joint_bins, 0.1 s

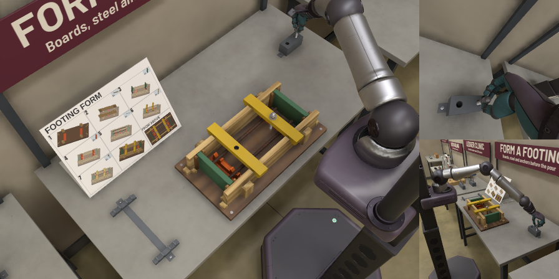R joints 31 81 -20 50 60 20 -49, 647 -432 919, 0 0 -100, 86 -50 0, 16, tips 15 30 125, 24 61 126, 7 62 126, -10 40 66, -22 39 60. Torso joints 871. Base. Camera -46 713 2154, 38 -35 -85, -69 -72 -1

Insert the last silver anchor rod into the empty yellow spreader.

128 128 128 128 128 128 128 27 129 135 127 127 126 127 128 125 127 128 128 127 128 128 127 128 128 128 128
